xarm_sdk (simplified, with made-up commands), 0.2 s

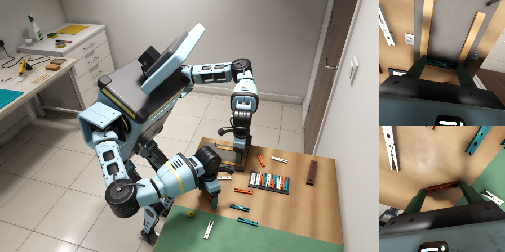R 504 -180 18, -1 0 -100, 81 -58 0, 86. L 516 75 32, -1 0 -100, -25 97 0, 72. Base. Camera 858 -768 913, -46 64 -62, 84 54 -6
right.set_servo_cartesian([503.6, -180.0, 17.6, -179.9, 0.4, 54.5])
right.set_gripper_position(665)
left.set_servo_cartesian([515.9, 75.1, 31.7, 180.0, -0.3, -165.4])
left.set_gripper_position(558)
base.move(0.0, 0.0, 0.0)

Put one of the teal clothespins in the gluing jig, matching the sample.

right.set_servo_cartesian([503.7, -179.9, 17.7, -179.8, 0.4, 54.5])
left.set_servo_cartesian([518.7, 76.0, 29.7, 180.0, -0.4, -165.4])
left.set_gripper_position(514)
base.move(0.0, -0.1, 0.0)
